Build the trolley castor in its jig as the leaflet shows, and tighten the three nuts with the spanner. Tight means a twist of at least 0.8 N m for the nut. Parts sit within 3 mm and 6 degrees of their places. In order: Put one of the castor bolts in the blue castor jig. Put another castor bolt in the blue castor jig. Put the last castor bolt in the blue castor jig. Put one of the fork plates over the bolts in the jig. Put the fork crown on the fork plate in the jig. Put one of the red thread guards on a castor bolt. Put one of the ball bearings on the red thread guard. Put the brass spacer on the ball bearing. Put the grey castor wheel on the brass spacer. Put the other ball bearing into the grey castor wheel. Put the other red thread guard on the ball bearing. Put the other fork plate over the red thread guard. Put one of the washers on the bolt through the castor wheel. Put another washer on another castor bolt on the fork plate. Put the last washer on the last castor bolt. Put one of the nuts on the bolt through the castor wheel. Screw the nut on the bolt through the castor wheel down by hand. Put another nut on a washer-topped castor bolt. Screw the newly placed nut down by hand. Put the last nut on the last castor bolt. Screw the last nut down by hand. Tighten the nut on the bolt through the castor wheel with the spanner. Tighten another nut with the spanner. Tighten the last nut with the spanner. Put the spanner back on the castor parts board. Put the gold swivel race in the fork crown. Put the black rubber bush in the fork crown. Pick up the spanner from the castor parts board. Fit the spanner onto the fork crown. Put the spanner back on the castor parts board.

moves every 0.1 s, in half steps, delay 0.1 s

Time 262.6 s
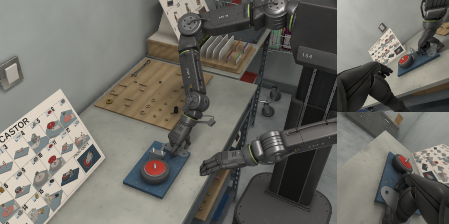C537 R510731490500600500429500430029t513510591i514566591m505538553r491535547l482535543e522643568 L537705441471596503595529490080t513510603i518411604m503410605r489410602l476412586e642646443

Ri498509503m500499506l500499503
Ri499508502m500500505r500500502l501499504
Ri499507502r500500502l500499503
Ri499506502l501499502
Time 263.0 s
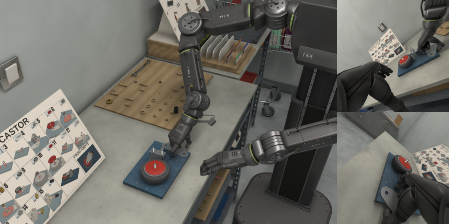C537 R510730490500600499429499429035t513507594i513572594m505536561r491534552l482533547e522643569 L537705441471596503595530490080t513510603i518411604m503410605r489410602l476412586e642646443

Rr500500502l500500502
Ri499505502r500500502
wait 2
R501500501503500500500
R500494503i500504501
R494492508501502499500
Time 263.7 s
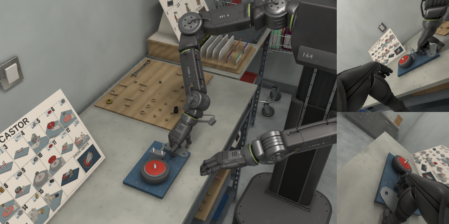C537 R510730490499600499429499429036t513507594i512574595m505536562r491534555l482533550e522643569 L537705441471596503595529490080t513510603i518411604m503410605r489410602l476412586e642646443

R488492513501506499500i500501500
R486492518i500498500
R489494518i500496499
R493498514i500496499
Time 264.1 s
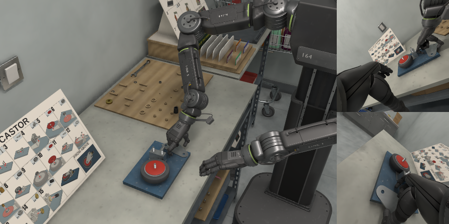C537 R508729492500600500428500431037t513507594i512576596m505536562r491534555l482533550e522642570 L537705441471596503595529490080t513510603i518411604m503410605r489410602l476412586e642646443

hold
hold
hold
R503498500
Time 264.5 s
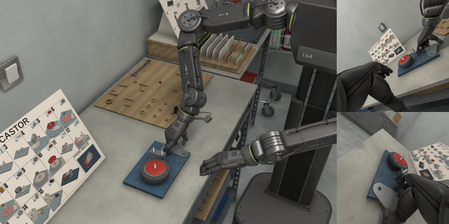C537 R507729494500600500427500431035t513507594i512573595m505536562r491534555l482533550e522641571 L537705441471596503595529490080t513510603i518411604m503410605r489410602l476412586e642646443

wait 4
R501502499497500503500
R503508497496500504500
R503510500
R503508500497500503500
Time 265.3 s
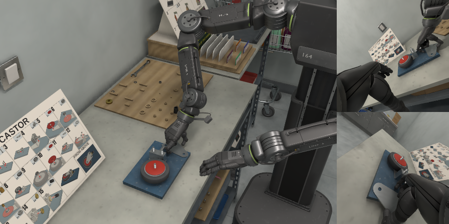C537 R507730493499600499427499431035t513507594i512573595m505536562r491534555l482533550e522642571 L537705441471596503595529490080t513510603i518411604m503410605r489410602l476412586e642646443

hold
hold
Ri501500500
hold
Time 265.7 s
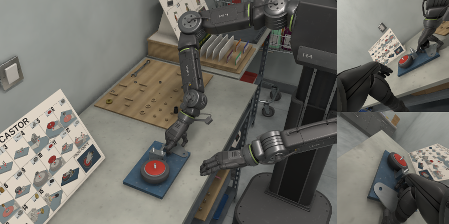C537 R507730493497600498427496431035t513507594i512572594m505536562r491534555l482533550e522642571 L537705441471596503595529490080t513510603i518411604m503410605r489410602l476412586e642646443

hold
R504504502t500501498i500497498
R504506502t500504497i500495498
Rt500504497i500494498
Rt500505498i500495499
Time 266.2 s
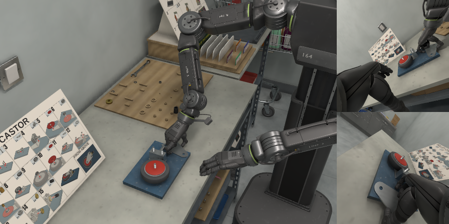C537 R506731493497600498427496431031t513509592i513569591m505536562r491534555l482533550e522643571 L537705441471596503595529490080t513510603i518411604m503410605r489410602l476412586e642646443

Ri500495500
Ri500499500
Rt500505499i501495499m500500499r500500499l501500499
Rm500500498r500500498l501500498
Rm500500497
Rr500500498l500500498
Rm500500498r500500498
Rm500500498r500501498l500501498
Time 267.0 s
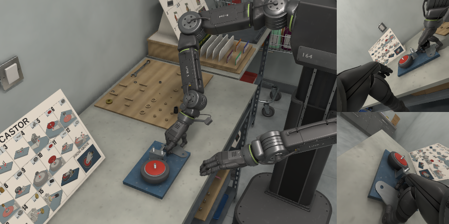C537 R507731493498600498427497431026t514513590i513568591m505536559r491534553l482533548e522643571 L537705441471596503595529490080t513510603i518411604m503410605r489410602l476412586e642646443

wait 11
R503494500
R503488500
R503476500
R504468499
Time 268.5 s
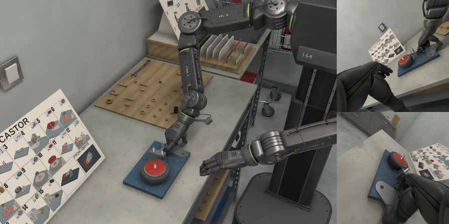C537 R507731493498600498427497431026t514513590i513568591m505536557r491535551l482534546e522642571 L537705441471596503595529490080t513510603i518411604m503410605r489410602l476412586e642646443

R501458499500508500500
R499454496500516500500t500504500i501493499m500501499r500500499l500500499
R498450491500526500500
R494448487500534500500t500506499i500494499m500500498r500501498l500500499
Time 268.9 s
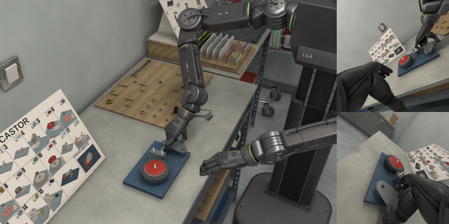C537 R506724493498600498425497434024t513514590i514566591m505537557r491535551l482534546e522640573 L537705441471596503595529489080t513510603i518411604m503410605r489410602l476412586e642646443

R490452482500538500500t500506499i500496500m500500498l500500499e493492474
R503500500500498500500t500497500i500499501m500499506r500499506l501499505e500502497
Rt500500501i500497502
Rt500501501i500496501
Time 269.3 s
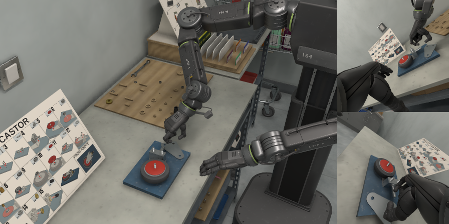C537 R505718490498600498415497447015t513520590i514559590m505537557r492535551l482534546e521639571 L537705441471596503595529490080t513510603i518411604m503410605r489410602l476412586e642646443

Rt501503500i501496500l500500501
Rt501504500i501495500
Rt501504500i501495500
Ri500495500
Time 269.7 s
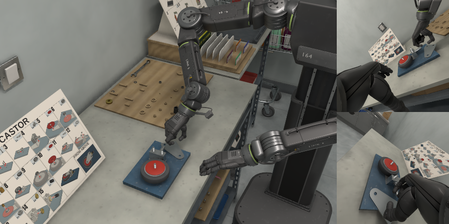C537 R506720492498600498419497441012t514521591i515554591m505536562r492534556l482533550e522639572 L537705441471596503595529489080t513510603i518411604m503410605r489410602l476412586e642646443

Rt500503500i500495500
Rt500503500i500495500
Rt500503500i501495500
Rt500503500i501495500
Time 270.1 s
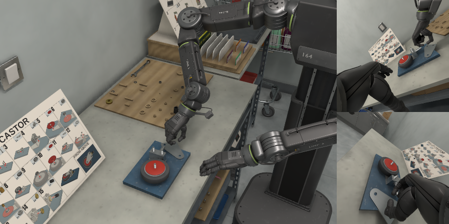C537 R506720492498600498419497441004t514525591i515548592m505536562r492534556l482533550e522639572 L537705441471596503595529490080t513510603i518411604m503410605r489410602l476412586e642646443

Rt500504500i501495500
Rt500504500
R506500498t500497500i499510500
R511504488t500490500i498517500
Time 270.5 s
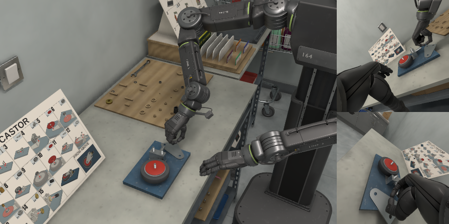C537 R506720492498600498419497441000t515530591i516542592m505536562r492534556l482533550e522639572 L537705441471596503595529490080t513510603i518411604m503410605r489410602l476412586e642646443

R516512478501500499500t499486500i497520499
R517524474503502497500t499487500i498514499
R514532477
R509534486503500497500
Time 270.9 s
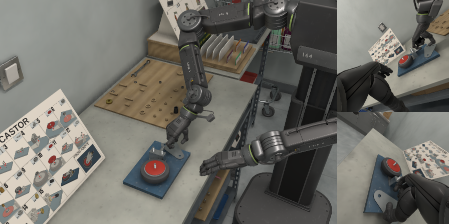C537 R508722489499600499419498441020t514516591i514563591m505536562r492534556l482533550e522641569 L537705441471596503595529490080t513510603i518411604m503410605r489410602l476412586e642646443

R506528495
hold
hold
hold
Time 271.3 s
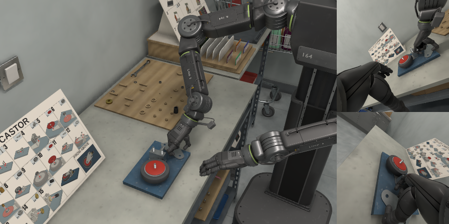C537 R509728487500600500419500441026t514513591i513566591m505536562r492534556l482533550e522645566 L537705441471596503595529490080t513510603i518411604m503410605r489410602l476412586e642646443

hold
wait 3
R500504497
R500512494
R502516496
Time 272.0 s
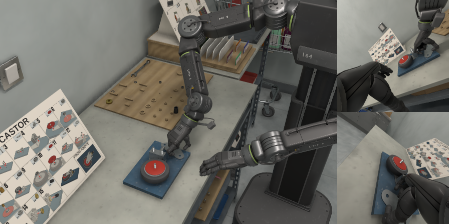C537 R508728487500600500419500441026t514513591i513566591m505536562r492534556l482533550e522645565 L537705441471596503595529490080t513510603i518411604m503410605r489410602l476412586e642646443

R501514499
R503508500
R503504500
R503502500
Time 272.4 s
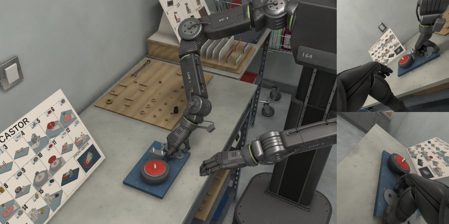C537 R508731486500600500419500441026t514513591i513566591m505536562r492534556l482533550e523646564 L537705441471596503595529490080t513510603i518411604m503410605r489410602l476412586e642646443

hold
hold
Rt500503500i500498501
Rt500505500i500495501
hold
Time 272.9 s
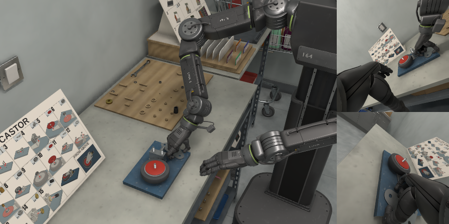C537 R508731486500600500419500441025t513513591i513566591m505536562r492534556l482533550e523646564 L537705441471596503595529490080t513510603i518411604m503410605r489410602l476412586e642646443

Ri501495500
Ri501495500
Rt500497500i500499500
Rt500501499i500496499m500500499r500500499l500500499
